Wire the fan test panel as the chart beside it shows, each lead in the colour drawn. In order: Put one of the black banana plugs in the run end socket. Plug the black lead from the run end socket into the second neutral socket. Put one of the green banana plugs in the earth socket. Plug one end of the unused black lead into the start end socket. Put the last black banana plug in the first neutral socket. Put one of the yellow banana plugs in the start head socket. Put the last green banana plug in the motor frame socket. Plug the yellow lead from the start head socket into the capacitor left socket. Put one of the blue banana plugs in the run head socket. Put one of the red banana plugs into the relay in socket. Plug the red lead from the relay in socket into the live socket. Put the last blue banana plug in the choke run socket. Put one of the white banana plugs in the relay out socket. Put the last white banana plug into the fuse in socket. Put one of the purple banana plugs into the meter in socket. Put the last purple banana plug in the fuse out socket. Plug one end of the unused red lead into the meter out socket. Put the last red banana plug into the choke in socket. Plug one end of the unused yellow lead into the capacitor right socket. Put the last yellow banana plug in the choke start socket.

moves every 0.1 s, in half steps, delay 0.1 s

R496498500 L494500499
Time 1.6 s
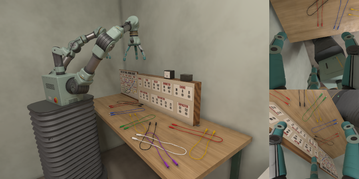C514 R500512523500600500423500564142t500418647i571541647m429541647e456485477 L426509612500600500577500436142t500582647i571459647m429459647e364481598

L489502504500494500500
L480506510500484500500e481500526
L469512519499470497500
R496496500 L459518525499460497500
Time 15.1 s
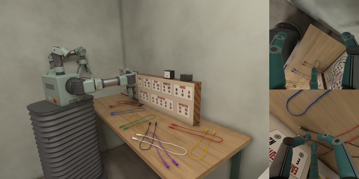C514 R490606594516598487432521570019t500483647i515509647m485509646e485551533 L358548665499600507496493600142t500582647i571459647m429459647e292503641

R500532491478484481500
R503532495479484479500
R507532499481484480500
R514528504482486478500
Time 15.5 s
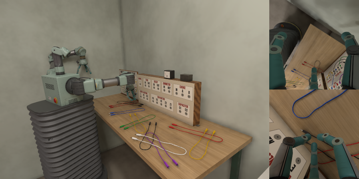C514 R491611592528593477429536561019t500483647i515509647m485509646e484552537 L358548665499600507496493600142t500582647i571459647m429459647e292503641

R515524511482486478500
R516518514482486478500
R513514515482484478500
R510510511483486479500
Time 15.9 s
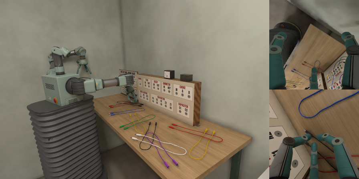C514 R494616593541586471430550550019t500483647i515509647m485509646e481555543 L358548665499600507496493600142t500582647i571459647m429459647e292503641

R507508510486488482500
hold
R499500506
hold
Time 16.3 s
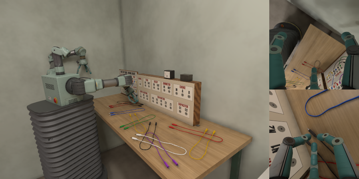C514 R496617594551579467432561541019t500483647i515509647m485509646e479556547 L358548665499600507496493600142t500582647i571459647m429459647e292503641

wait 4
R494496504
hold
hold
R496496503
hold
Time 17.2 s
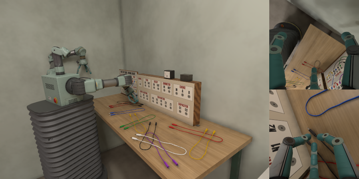C514 R496617594552579467432561540019t500483647i515509647m485509646e478556547 L358548665499600507496493600142t500582647i571459647m429459647e292503641

hold
R517514497500502496500
R537532493501504494500
R535542492e504552486
R520540496
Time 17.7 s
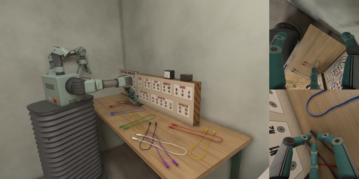C514 R500620593553578466434562541019t500483647i515509647m485509646e479558547 L358548665499600507496493600142t500582647i571459647m429459647e292503641

R505536498
R499532502
R497522501
Ri501502500m500501501
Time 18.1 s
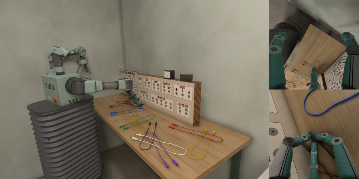C514 R502626593553578466434563542016t500483647i514505646m486507645e479565546 L358548665499600507496493600142t500582647i571459647m429459647e292503641

Ri501505501m499503502
Ri502506502m498505503
Ri502507502
Ri502508503m497507504
Ri482493490m518493490
Ri481493488m519492488
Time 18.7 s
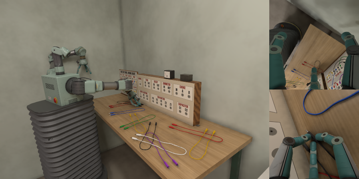C514 R502626593554578467435563542014t500483647i514504645m487504645e479565546 L358548665499600507496493600142t500582647i571459647m429459647e292503641

Ri485494490m515493490
Rt500501500i489499495m511499494
R496498503
Ri490500495m510500495
Ri490500495
hold
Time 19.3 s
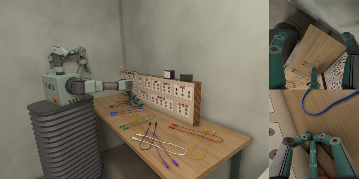C514 R502628593553578466435563542007t500482647i509500642m492500642e479566546 L358548665499600507496493600142t500582647i571459647m429459647e292503641

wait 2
R496488503
R495476502498498499500
R492460498500490500500
R485444495500480500500
R472430485500468500500
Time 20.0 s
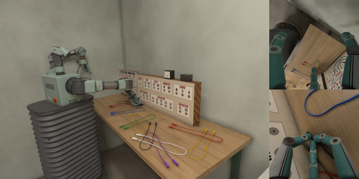C514 R501624593554578468433563540007t500482647i509501642m492501642e479564545 L358548665499600507496493600142t500582647i571459647m429459647e292503641

R459424470500460500500
R467424443499456502500
R488432417499456502500
R514444399499454502500e547496352 Le502500501
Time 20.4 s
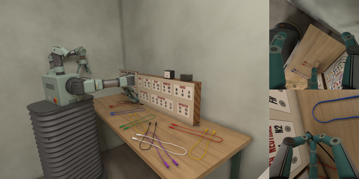C514 R497612587560578481426563524007t500482647i509501642m492501642e484555536 L358548665499600507496493600142t500582647i571459647m429459647e292503641

R536456391499454502500e540522331
R550464389499454502500
R557470388499454502500
R561474389498454499500
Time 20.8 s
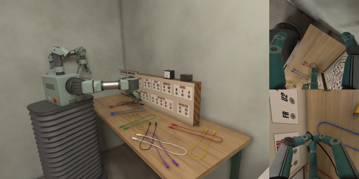C514 R503606569561579497421561504007t500482647i509501642m492501642e491556510 L358547665499600507496493600142t500582647i571459647m429459647e292503641

R566478392498454499500
R573484397498454499500
R579492407498454499500
R575508440499452497500
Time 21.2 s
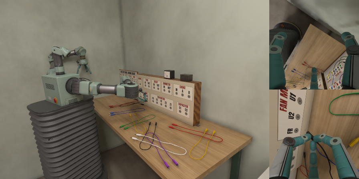C514 R514604552559580512422560484007t500482647i509501642m492501642e489561479 L358547665499600507496493600142t500582647i571459647m429459647e292503641

R566520473499452497500
R550528501501456498500
R537524511500462500500
R519514511500474500500
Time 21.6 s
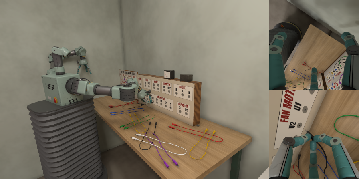C514 R525607547554580527429560465007t500482647i508501642m492501642e484560463 L358548665499600507496493600142t500582647i571459647m429459647e292503641

R507504508
hold
R496498503
hold
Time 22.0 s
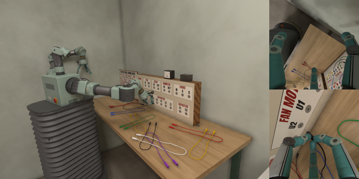C514 R527609548552580531432560459007t500482647i508501642m492501642e483560461 L358548665499600507496493600142t500582647i571459647m429459647e292503641

hold
R507502508503500493500
R519504516508500488500
R523504517
R519500516
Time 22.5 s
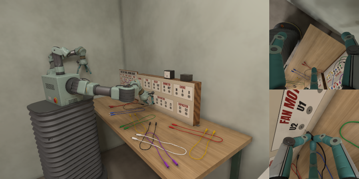C514 R529610549554577533434564460007t500482647i508501642m492501642e483561461 L358548665499600507496493600142t500582647i571459647m429459647e292503641

R514498513
R510496511
R510494511
R513492510
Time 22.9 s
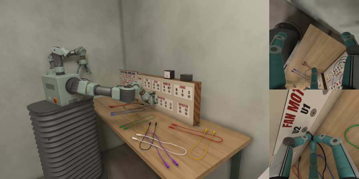C514 R532610551555576534435565461007t500482647i508501642m492501642e484562463 L358548665499600507496493600142t500582647i571459647m429459647e292503641

R515492511
R515492511
R514492513
R516490514
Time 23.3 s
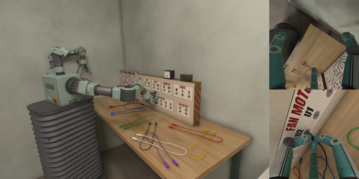C514 R534610552555576534435565461007t500483647i509503642m492503642e484562464 L358548665499600507496493600142t500582647i571459647m429459647e292503641

R516490514i490496494m510495494
R516490512
hold
Ri491493494m510492493
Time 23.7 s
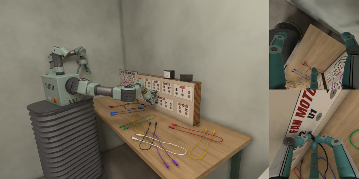C514 R536609553555577534434564460009t500483647i508506643m492506643e485563466 L358548665499600507496493600142t500582647i571459647m429459647e292503641

R510496507502500496500
hold
hold
hold
R499498502
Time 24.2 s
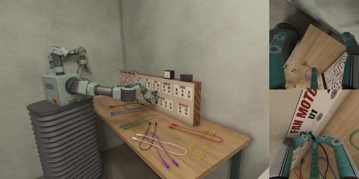C514 R536609553555576534435565460010t500483647i508507642m492507643e485563466 L358548665499600507496493600142t500582647i571459647m429459647e292503641

R492500498
R490500498
hold
R495496502
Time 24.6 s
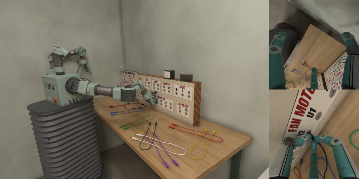C514 R535610553555576534435565460007t500483647i509503642m492503642e485563465 L358548665499600507496493600142t500582647i571459647m429459647e292503641

hold
Ri490497495m509496494
hold
Ri507508506m491508506
Ri509509506m490509506
R494492499498500499500i510510506m489510506
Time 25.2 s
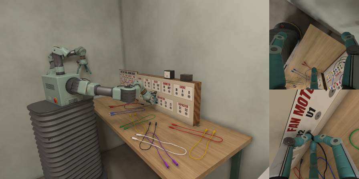C514 R535610553556576534435566461008t500483647i509503643m492503642e485563465 L358548665499600507496493600142t500582647i571459647m429459647e292503641

R490490498i505504502m496503502
R481482493498504499500i500499500m501499500
R470470488499512502500i498497499
R452462495498522504500m502498499
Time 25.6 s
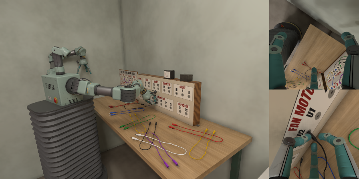C514 R534609552556576534435565461022t500483647i518511648m483510648e484562465 L358548665499600507496493600142t500582647i571459647m429459647e292503641

R433458511498530504500i498499499
R417464541497534505500
R408474569498538504500e534504615
R405484595498538504500e536502649
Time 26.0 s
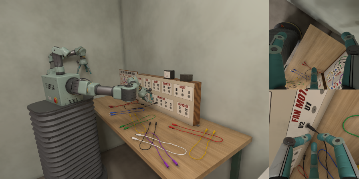C514 R525603553558577525429564470019t500483647i515509647m485509647e486562469 L358548665499600507496493600142t500582647i571459647m429459647e292503641

R405490608496538503500e530492671
R407494613496538503500
R406496615498540504500
R408498616498540504500
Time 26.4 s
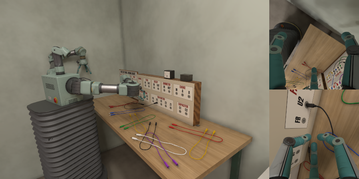C514 R510602568560579511422561485019t500483647i515509647m485509647e491561495 L358548665499600507496493600142t500582647i571459647m429459647e292503641

R408498616498540504500
R412502616500540504500
R418508618500538504500
R438526619500538504500
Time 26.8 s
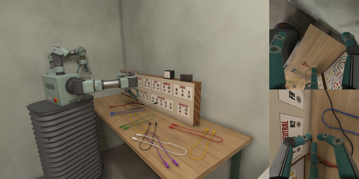C514 R496603587559581497419559502019t500483647i515509647m485509647e488553525 L358548665499600507496493600142t500582647i571459647m429459647e292503641

R468546615500538504500
R500562599503538504500
R529568575503538504500
R540562552503536504500
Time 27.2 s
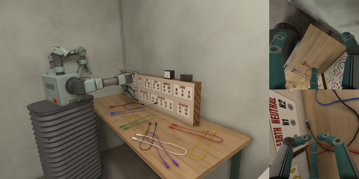C514 R490609605555582485420557520019t500483647i515509647m485509647e478553548 L358548665499600507496493600142t500582647i571459647m429459647e292503641

R540552532503532504500
R528536520503524504500
hold
hold
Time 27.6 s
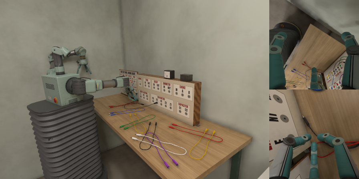C514 R496618611549584476424555536019t500483647i515509647m485509647e472561557 L358548665499600507496493600142t500582647i571459647m429459647e292503641

hold
hold
R496498503
R499500502
R511508494499500497500
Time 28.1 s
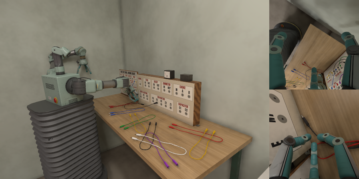C514 R497619612548584475425554538019t500483647i515509647m485509647e471562557 L358548665499600507496493600142t500582647i571459647m429459647e292503641

R523520489
R523528489
R513532495e501534489
R504530500
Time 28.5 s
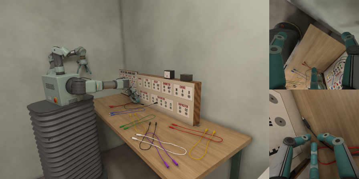C514 R500623610549584475426555538019t500483647i515509647m485509647e472564556 L358548665499600507496493600142t500582647i571459647m429459647e292503641

R497530501
R495520502
hold
Rm499504502
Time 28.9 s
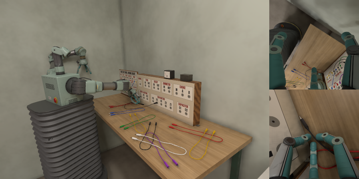C514 R501626610549584475426555538015t500483647i514505645m486505645e471568556 L358548665499600507496493600142t500582647i571459647m429459647e292503641

R498510499i501505502
Ri501506503m498507503
Ri502507503
Ri482493490m518493490
Ri481493488m519492488
Ri485494490m515493490
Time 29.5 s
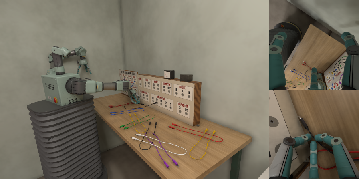C514 R501627610549584475426555538004t500483647i507502642m494502642e471568556 L358548665499600507496493600142t500582647i571459647m429459647e292503641

Ri488497492m512496492
Ri486497491m513496491
Ri486497491
hold
Ri486497491
hold
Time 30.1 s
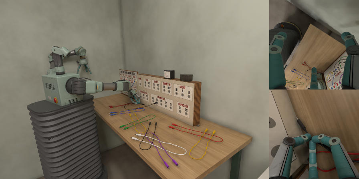C514 R501628610549584475426555538004t500482647i506498640m494498640e471569555 L358548665499600507496493600142t500582647i571459647m429459647e292503641

hold
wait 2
R496488503
R493478501500498500500
R485470491500490500500
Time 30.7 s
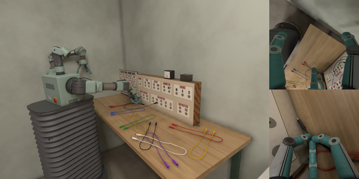C514 R501627610549584475426555538004t500482647i506498640m494498640e471569555 L358548665499600507496493600142t500582647i571459647m429459647e292503641

R473468474500478500500
R453476449498468499500
R438484429498460499500
R434492425498456499500
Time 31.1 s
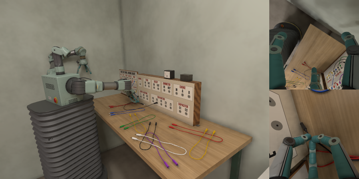C514 R497623605552584482421555528004t500482647i506498640m494498640e476566549 L358548665499600507496493600142t500582647i571459647m429459647e292503641

R441500433497454501500
R458508454499458502500
R473516472499464502500
R485512489500476500500
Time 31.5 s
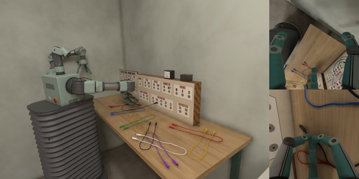C514 R488624594555584495417555508004t500482647i506498640m494498640e483565536 L358548665499600507496493600142t500582647i571459647m429459647e292503641

R492506498498488499500
hold
R496498503
hold
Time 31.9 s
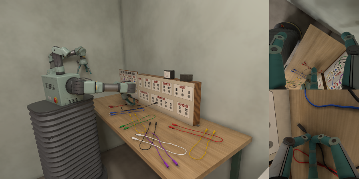C514 R488625594555583499417555501004t500482647i506498640m494498640e485568532 L358548665499600507496493600142t500582647i571459647m429459647e292503641

hold
hold
Rt500493500i518517508m482517508
Rt500491499i522521508m478521508
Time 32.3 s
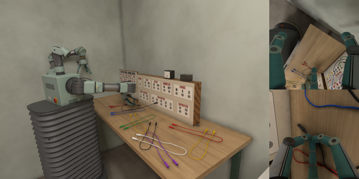C514 R488625594555583499417555501004t500482647i506498640m494498640e485568532 L358548665499600507496493600142t500582647i571459647m429459647e292503641

R496496503i524522507m476521507
Rt500497500i508506502m490507502
Ri504502501
Rt500501500i501500501
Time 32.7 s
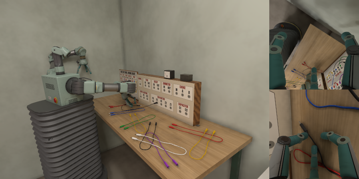C514 R488625594555583499417555501038t500474647i523514646m476514646e485568532 L358548665499600507496493600142t500582647i571459647m429459647e292503641

Rm499502501
Rm499502501
Ri500501501m500501501
R497500501
R499498502i500500501m501501501
R502494501500500496500m501501501
R508488502500500491500i499500501
R516478503500498487500i499500500m501501501
R520468505501498485500m501500500
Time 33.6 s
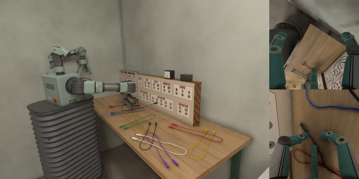C514 R488624593556583499417556501037t500475646i523513647m477514647e485567532 L358548665499600507496493600142t500582647i571459647m429459647e292503641

R522466506500500487500m501499499
R515472505499500488500m501498499
R509482504
hold
